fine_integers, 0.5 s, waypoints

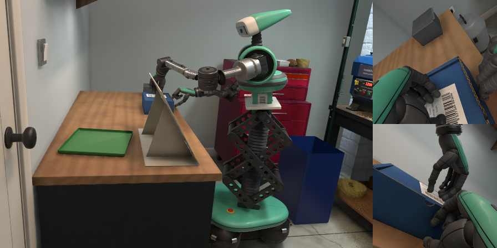R 486 60 881, 60 22 -77, 76 14 64, 10, tips 15 28 124, 15 63 125, 6 44 74, -10 41 66, -21 39 59. L 572 88 932, 1 0 -100, -49 87 -1, 27, tips 14 -27 124, 21 -69 125, 4 -68 125, -12 -70 122, -28 -72 109. Base. Camera 170 1885 1303, 12 -95 -28, -99 -15 8
48559,5972,88143,16649,20753,8245,1007,1513,2835,12442,1529,6334,12470,617,4350,7446,-951,4064,6555,-2148,3867,5932,57165,8812,93205,-7917,30316,-81,2685,1382,-2670,12400,2107,-6945,12510,367,-6765,12516,-1247,-7009,12156,-2761,-7181,10890,0,0,0

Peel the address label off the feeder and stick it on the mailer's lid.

48777,5983,88079,16670,20765,8199,1366,1497,2828,12441,1430,7049,12672,655,4385,7470,-953,4069,6560,-2099,3947,5983,54410,8010,92127,-7920,30497,69,3366,1775,-2198,12525,2111,-6951,12512,452,-7215,12721,-1250,-7014,12160,-2770,-7175,10893,-4,-3,0
